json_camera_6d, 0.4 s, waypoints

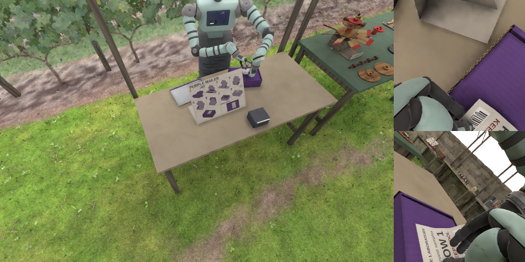R 396 -529 1573, 31 69 65, 68 32 -66, 16, tips 13 25 105, 18 53 105, 3 54 105. L 424 -465 1535, -3 -23 97, -7 -97 -23, 0, tips 12 -34 104, 17 -42 105, 3 -42 105. Base. Camera 1964, -3 -53 -85
{"right": {"position": [0.396, -0.529, 1.573], "rotation": [0.663, -0.648, 0.376, 0.682, 0.316, -0.659], "gripper": 0.016, "thumb": [0.013, 0.025, 0.105], "index": [0.018, 0.053, 0.105], "middle": [0.003, 0.054, 0.105]}, "left": {"position": [0.424, -0.465, 1.535], "rotation": [-0.997, 0.074, -0.013, -0.069, -0.970, -0.232], "gripper": 0.000, "thumb": [0.012, -0.034, 0.104], "index": [0.017, -0.042, 0.105], "middle": [0.003, -0.042, 0.105]}, "base": [0.000, 0.000, 0.000]}

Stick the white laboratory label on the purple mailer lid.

{"right": {"position": [0.430, -0.524, 1.586], "rotation": [0.663, -0.648, 0.375, 0.681, 0.314, -0.661], "gripper": 0.016, "thumb": [0.013, 0.025, 0.105], "index": [0.018, 0.054, 0.105], "middle": [0.004, 0.054, 0.105]}, "left": {"position": [0.425, -0.458, 1.541], "rotation": [-0.997, 0.076, -0.010, -0.072, -0.969, -0.235], "gripper": 0.000, "thumb": [0.013, -0.048, 0.098], "index": [0.016, -0.035, 0.103], "middle": [0.004, -0.037, 0.103]}, "base": [0.000, 0.000, 0.000]}
